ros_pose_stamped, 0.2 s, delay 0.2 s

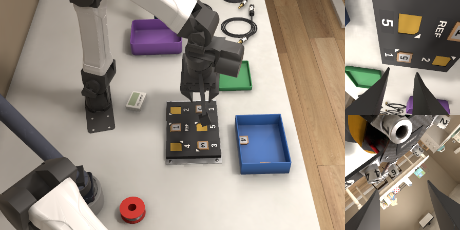R 275 -350 123, 84 34 -42, -8 85 53, 75. L 314 204 55, 13 43 -89, -96 28 -1, 40. Camera 131 -604 877, 9 68 -73, 98 -18 -4
right_pose: {position: {x: 0.2746, y: -0.3503, z: 0.1225}, orientation: {x: 0.097, y: 0.836, z: 0.261, w: 0.473}}
right_gripper: {position: 0.0750}
left_pose: {position: {x: 0.3145, y: 0.2038, z: 0.0553}, orientation: {x: -0.585, y: 0.777, z: 0.134, w: 0.187}}
left_gripper: {position: 0.0398}

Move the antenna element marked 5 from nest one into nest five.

left_pose: {position: {x: 0.3202, y: 0.2057, z: 0.0419}, orientation: {x: -0.627, y: 0.747, z: 0.136, w: 0.176}}
left_gripper: {position: 0.0393}
